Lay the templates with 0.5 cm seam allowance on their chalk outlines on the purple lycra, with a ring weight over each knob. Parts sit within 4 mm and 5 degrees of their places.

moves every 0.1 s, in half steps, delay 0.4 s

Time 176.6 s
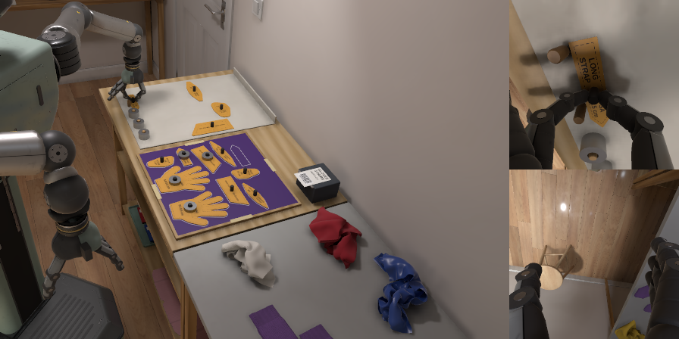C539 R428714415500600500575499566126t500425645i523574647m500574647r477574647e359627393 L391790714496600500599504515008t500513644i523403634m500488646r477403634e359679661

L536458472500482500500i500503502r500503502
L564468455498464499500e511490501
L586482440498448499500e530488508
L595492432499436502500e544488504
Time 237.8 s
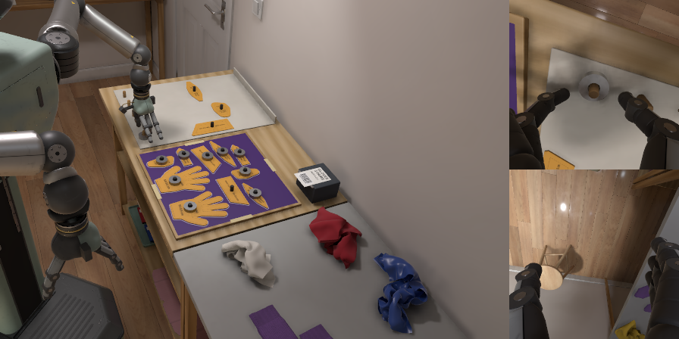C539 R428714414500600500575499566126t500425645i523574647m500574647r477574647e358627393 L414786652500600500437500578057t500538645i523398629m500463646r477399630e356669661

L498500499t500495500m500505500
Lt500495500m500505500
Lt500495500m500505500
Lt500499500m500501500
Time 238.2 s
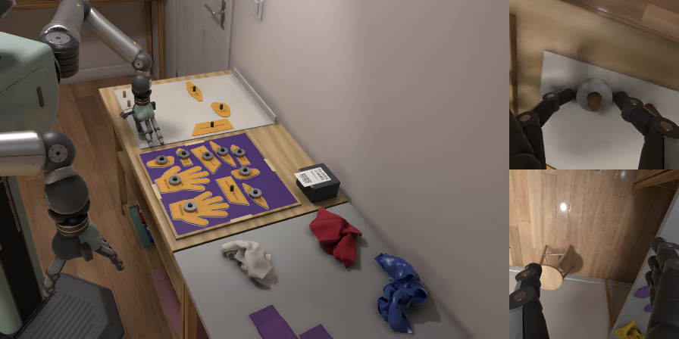C539 R428714415500600500575499566126t500425645i523574647m500574647r477574647e358627393 L414792652500600500438500578046t500533645i523398629m500469646r477397629e359670661

Lt500495499i500502502m500508498r500502502
Lt500490497i500506505m500515495r500505505
Lt500487496m500520493r500506505
Li500506505m500518494r500507505
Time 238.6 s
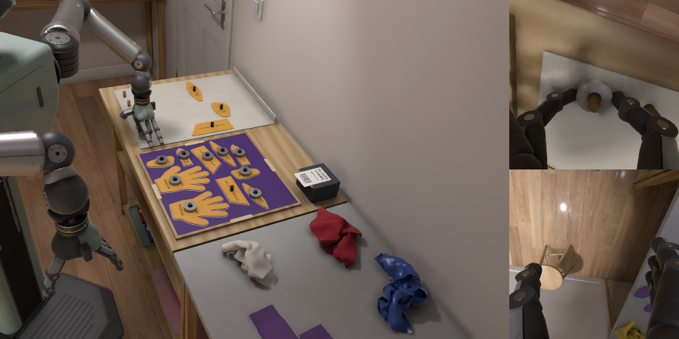C539 R428714414500600500575499566126t500425645i523574647m500574647r477574647e358627393 L414792652500600500437500578039t500529645i523398629m500473647r477397629e359670661

L498498499t500487496i500506505m500519494r500506505
L498496499i500507505r500507505
L498482499t500487497i500507505r500507504e489502499
L498464499i500506504r500506504
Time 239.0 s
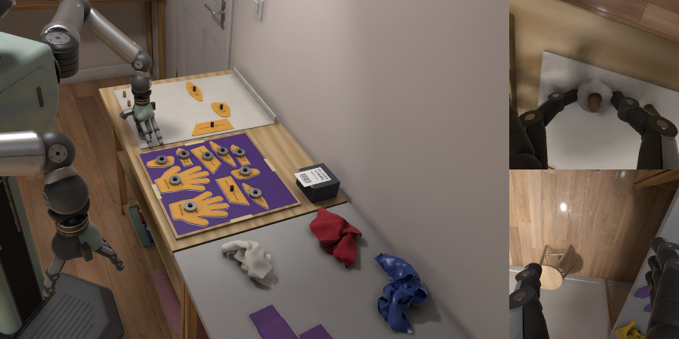C539 R428714414500600500575499566126t500425645i523574647m500574647r477574647e358627393 L414792652500600500437500578036t500528645i523403634m500475646r477402634e359670661

L498454499i500506504r500507504
L499454497r500507504
L511454488
L531456474
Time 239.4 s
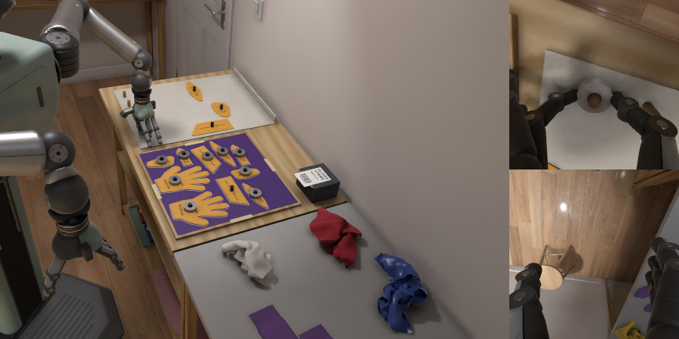C539 R429714415500600500575500566126t500425645i523574647m500574647r477574647e358627393 L414789652500600500437500578036t500528644i523410639m500475646r477411640e358671661

L560470453502502501500r500503501e557514509
L586486436e594522511
L598494427500504500500r500503501e613522506
L600496423e623520497
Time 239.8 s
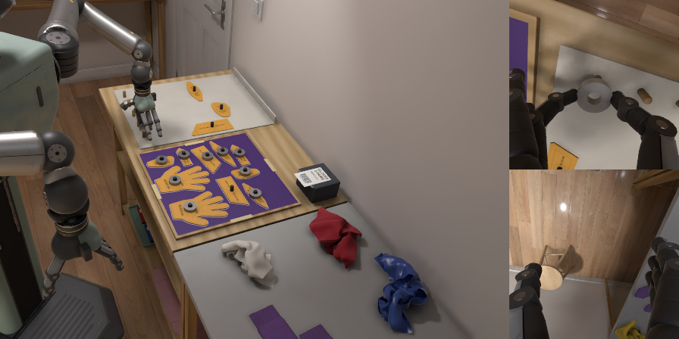C539 R428714414500600500575499566126t500425645i523574647m500574647r477574647e358627393 L416780651500600500437500578036t500528645i523415642m500475646r477418643e355667661

L598498422500504500500e624520487
L596498423500504500500
L596498426500504500500
L597498426
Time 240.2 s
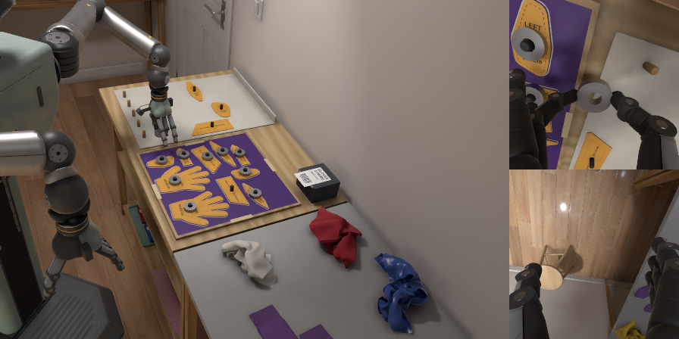C539 R429714415500600500575500566126t500425645i523574647m500574647r477574647e358627393 L436777637500600500439500579036t500528645i523415643m500475646r477421644e373671662

L597498424498504499500
L600496423
L600496423501504498500
L600496423501504498500e604504421
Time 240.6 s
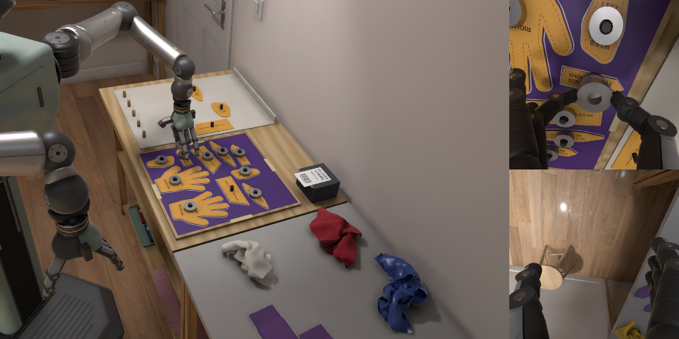C539 R428714415500600500575499566126t500425645i523574647m500574647r477574647e358627393 L458777620499600500441499581036t500528645i523415643m500475646r477422645e400674658

L595498425500504500500
L597496424499504497500
L589498431
L579496441501502498500
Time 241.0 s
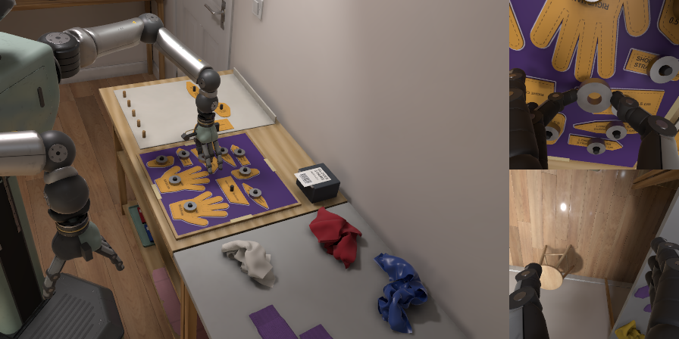C539 R429714415500600500575500566126t500425645i523574647m500574647r477574647e358627393 L481777603499600500444500583036t500528645i523415643m500475646r477422645e424677645

L560496453
L539496467
L518498485
L504498497
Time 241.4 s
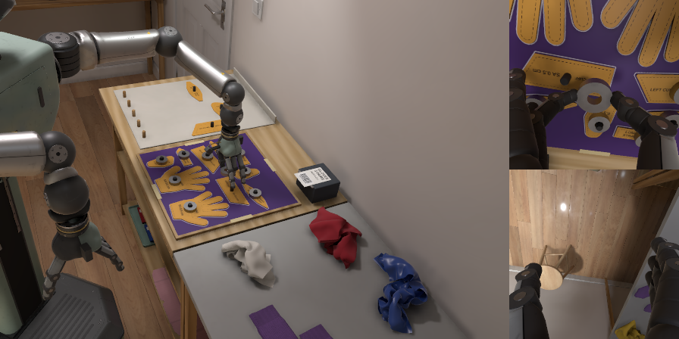C539 R429714414500600500575499566126t500425645i523574647m500574647r477574647e358627393 L502777588499600500445500584036t500528645i523415643m500475646r477422645e443678626

hold
L497496501
hold
hold
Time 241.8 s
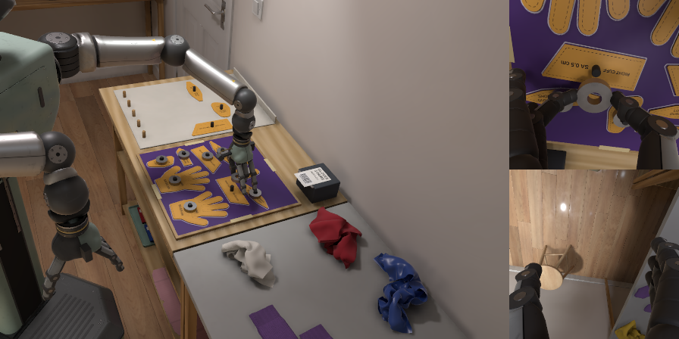C539 R428714414500600500575499566126t500425645i523574647m500574647r477574647e358627393 L510777582499600500446500584036t500528645i523415643m500475646r477422645e450679614

L489502496
L480508491e499500502
L478514490e500502500
L483516490
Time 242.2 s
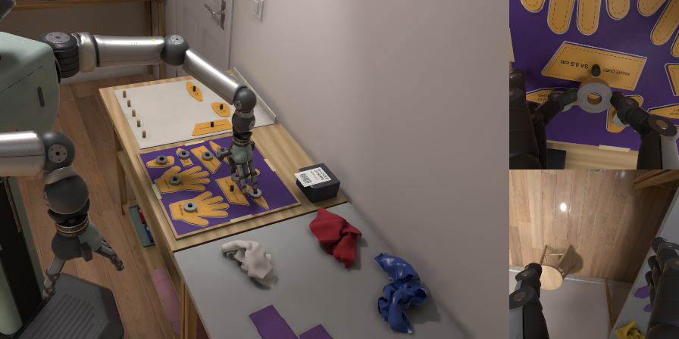C539 R428714414500600500575499566126t500425645i523574647m500574647r477574647e358627393 L510777582500600500446500584036t500528645i523415643m500475646r477422645e450679614

L487522495
L492524498
L497524498
L498526499
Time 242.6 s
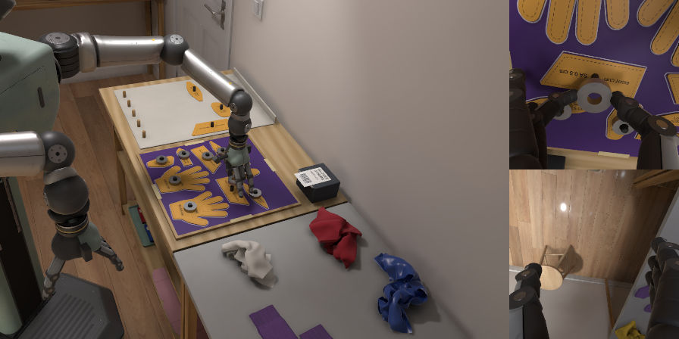C539 R428714414500600500575499566126t500425645i523574647m500574647r477574647e358627393 L507780580500600500446500584036t500528645i523415643m500475646r477422645e449679615

L497520501
L497512501
L497504501
hold
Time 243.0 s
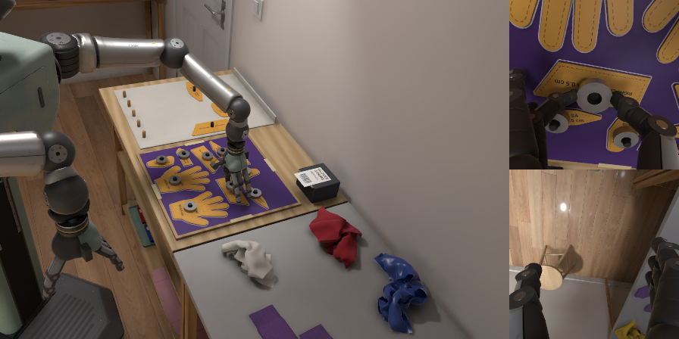C539 R428714414500600500575499566126t500425645i523574647m500574647r477574647e358627393 L506786580500600500446500584036t500528645i523415643m500475646r477422645e449682614

hold
hold
hold
L498498499t500493498m500509498
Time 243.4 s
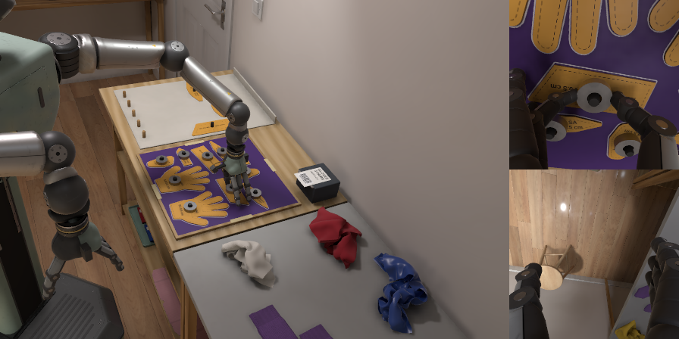C539 R428714414500600500575499566126t500425645i523574647m500574647r477574647e358627393 L506789580500600500446500584036t500528645i523415643m500475646r477422645e449684614

Lt500501500m500501500
Lm500499500
Lt500501500
Lt500501500
Lm500499500
Lt500504500m500496500
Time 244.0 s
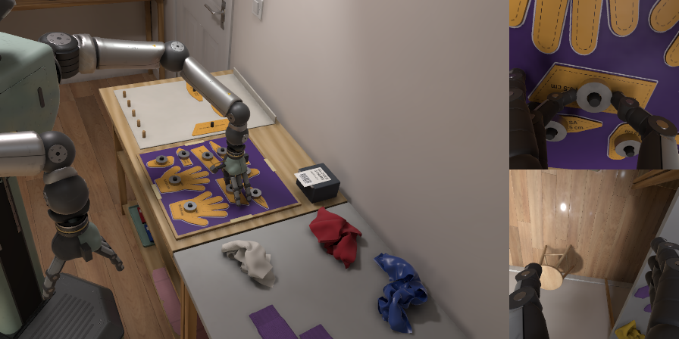C539 R428714414500600500575499566126t500425645i523574647m500574647r477574647e358627393 L506789579500600500446500584038t500529645i523415643m500473646r477422645e449684613

L497498501
Li500496497r500494497
Li500491494r500485492
Li500490493m500499500r500483490
Li500489492r500485490
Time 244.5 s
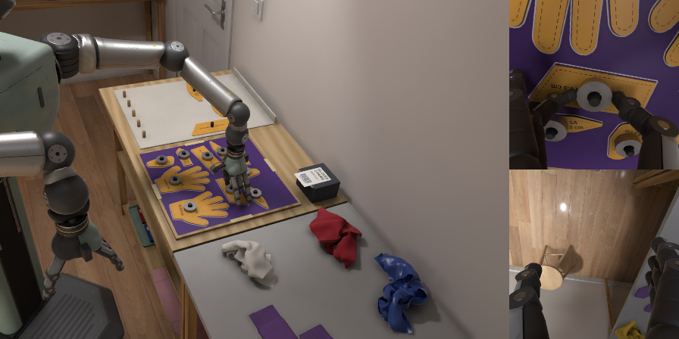C539 R428714414500600500575499566126t500425645i523574647m500574647r477574647e358627393 L506789579500600500446500584042t500531645i523415643m500471646r477422645e449684613

Li500490492m500499500r500490492
Lr500493494
hold
L497488501t500504500i500498498m500496500
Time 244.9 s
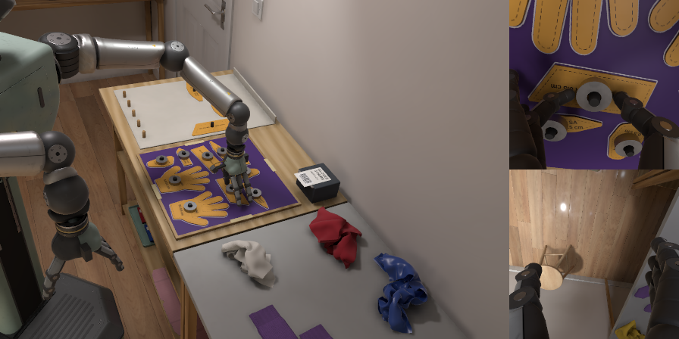C539 R428714414500600500575499566126t500425645i523574647m500574647r477574647e358627393 L506789580500600500446500584047t500533645i523408638m500469646r477409638e449684613

L497472501t500507500m500493500
L494460506t500510500i500499499m500490500
L486454517t500512500m500489500
L469454542t500512500m500489500
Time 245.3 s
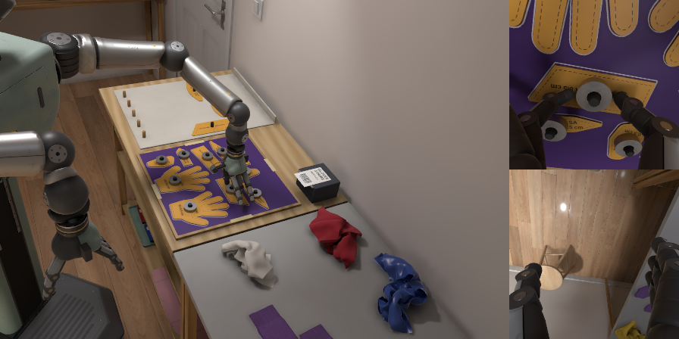C539 R428714414500600500575499566126t500425645i523574647m500574647r477574647e358627393 L506789580500600500446500584048t500533645i523399631m500468646r477399630e449684613

L450466573t500513500m500488500
L437478596t500509500m500492500
L431488603e431486583
L429494602e429488575
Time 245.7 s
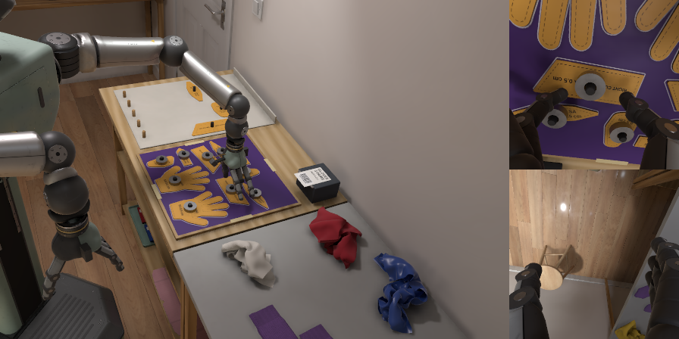C539 R428714414500600500575499566126t500425645i523574647m500574647r477574647e358627393 L505781581500600500446500584066t500542645i523398630m500459646r477398630e448680618

L430494601e424490567
L432494602
L432496602
L430496601
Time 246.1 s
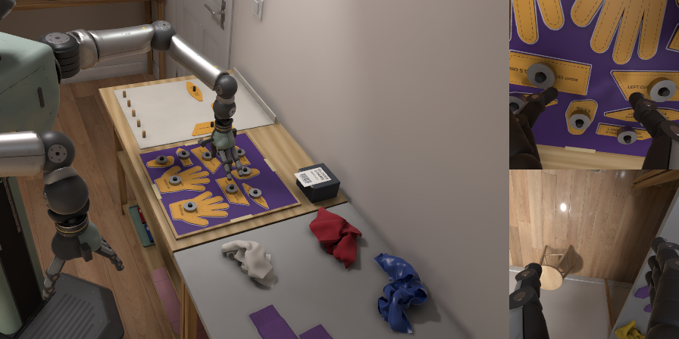C539 R428714415500600500575499566126t500425645i523574647m500574647r477574647e358627393 L492776601500600500446500584088t500553645i523398629m500448647r477398630e434677636

L432494602
L431496603
L430496601500500500500e418498528
L436494595e427502521
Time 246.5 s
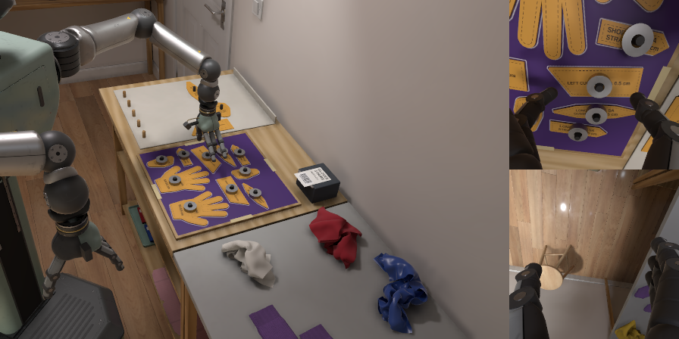C539 R428714414500600500575499566126t500425645i523574647m500574647r477574647e358627393 L477776623500600500446500584089t500554645i523398629m500448647r477398630e415675651

L440494588e433500513
L449496570
L461498554
L477496533
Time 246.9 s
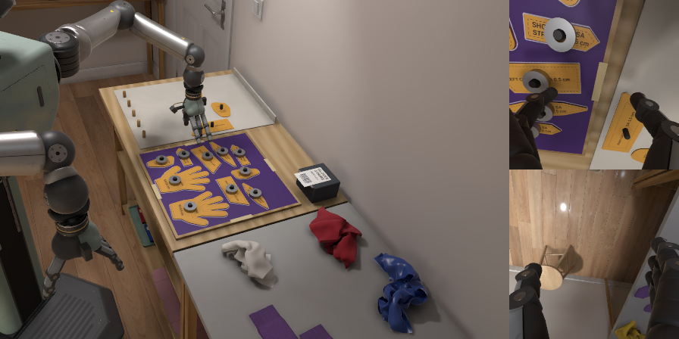C539 R428714415500600500575499566126t500425645i523574647m500574647r477574647e358627393 L462775646500600500446500584089t500554645i523398629m500448647r477398630e396673659

L490496513
hold
hold
hold
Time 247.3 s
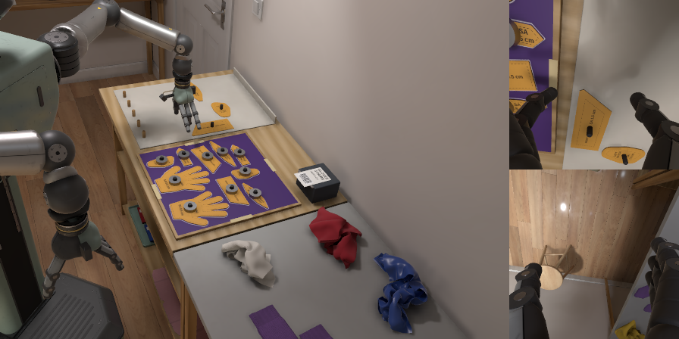C539 R428714415500600500575499566126t500425645i523574647m500574647r477574647e358627393 L451775662500600499446500584089t500554645i523398629m500448647r477398630e384673662

hold
hold
hold
hold
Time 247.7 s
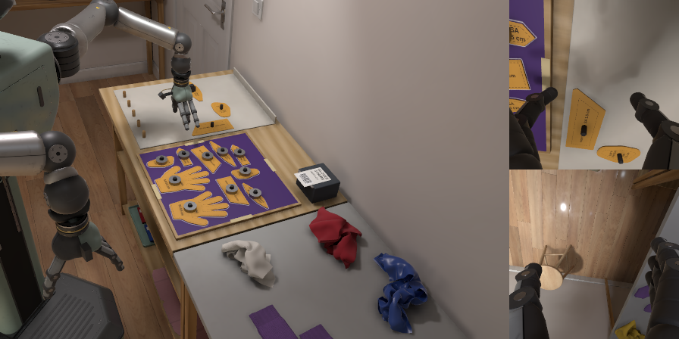C539 R428714414500600500575499566126t500425645i523574647m500574647r477574647e358627393 L450774664500600500446500584089t500554645i523398629m500448647r477398630e383673662

hold
hold
hold
hold
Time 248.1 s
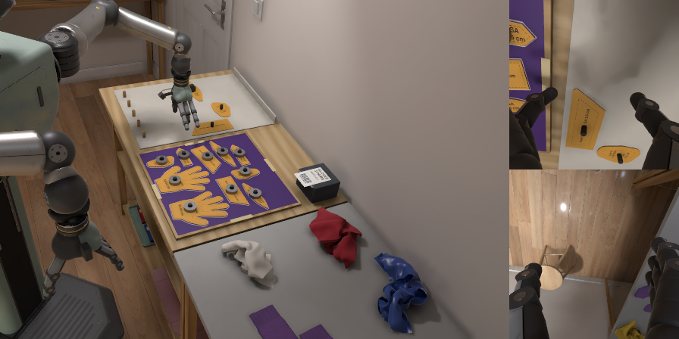C539 R428714415500600500575499566126t500425645i523574647m500574647r477574647e358627393 L450774664500600500446500584089t500554645i523398629m500448647r477398630e383673662

hold
hold
hold
hold
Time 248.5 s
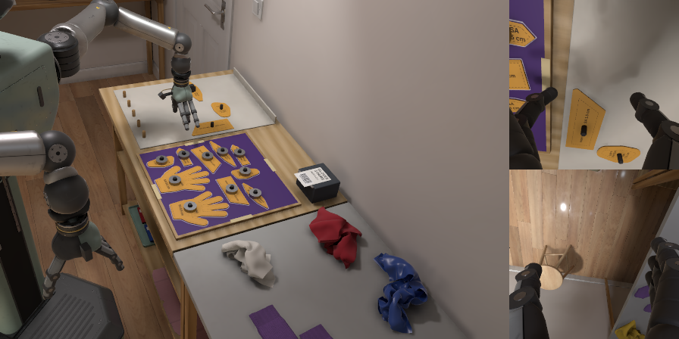C539 R428714415500600500575499566126t500425645i523574647m500574647r477574647e358627393 L450774664500600500446500584089t500554645i523398629m500448647r477398630e383673662

done
